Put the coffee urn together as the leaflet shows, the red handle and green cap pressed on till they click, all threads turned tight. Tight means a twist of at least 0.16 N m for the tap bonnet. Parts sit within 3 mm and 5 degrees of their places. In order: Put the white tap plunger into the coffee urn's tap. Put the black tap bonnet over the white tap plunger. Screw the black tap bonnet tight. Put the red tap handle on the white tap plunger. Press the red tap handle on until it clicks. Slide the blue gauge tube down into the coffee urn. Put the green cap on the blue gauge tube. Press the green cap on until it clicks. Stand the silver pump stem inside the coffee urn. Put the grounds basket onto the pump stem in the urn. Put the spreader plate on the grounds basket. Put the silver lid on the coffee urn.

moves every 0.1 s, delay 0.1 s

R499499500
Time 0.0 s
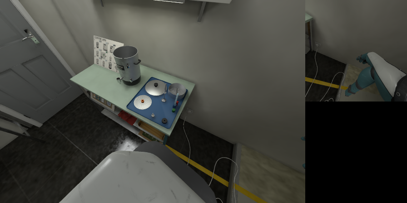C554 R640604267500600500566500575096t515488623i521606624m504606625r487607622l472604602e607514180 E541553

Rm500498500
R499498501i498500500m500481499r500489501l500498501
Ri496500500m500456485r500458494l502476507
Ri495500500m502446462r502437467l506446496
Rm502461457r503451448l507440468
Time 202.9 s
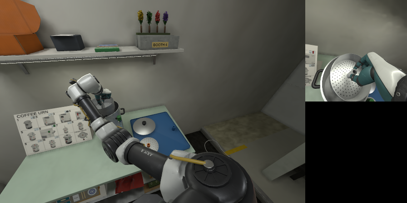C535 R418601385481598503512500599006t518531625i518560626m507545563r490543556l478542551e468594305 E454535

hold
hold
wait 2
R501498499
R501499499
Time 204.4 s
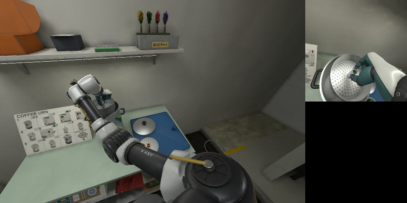C535 R418602385481598503512500599006t518531624i516560626m507545563r490543556l478542551e469594305 E454535

R500504498
R500504498
R501504498t500518494
R500504499
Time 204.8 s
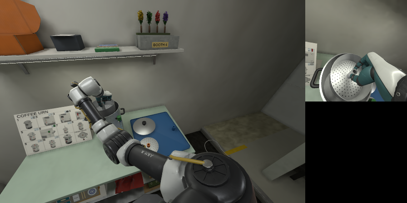C535 R418605385482598502512500599006t518531624i516560626m507545563r490543556l478542551e469596304 E454535

R500504499
R500504498
R501503498
hold
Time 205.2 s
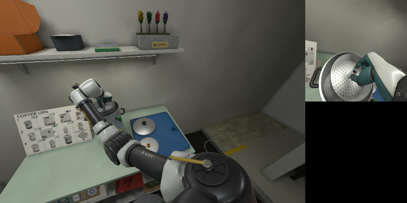C535 R418607385482598502512500599006t517532624i516560626m507545563r490543556l478542551e470597304 E454535

hold
hold
R500505498
R500513499
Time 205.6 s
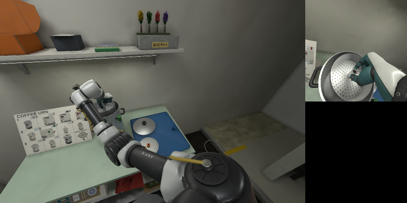C535 R419608385481598502512500599006t517532624i516560626m507545563r490543556l478542551e470598304 E454535

R500520499
R500520499
R500521498
R500521498
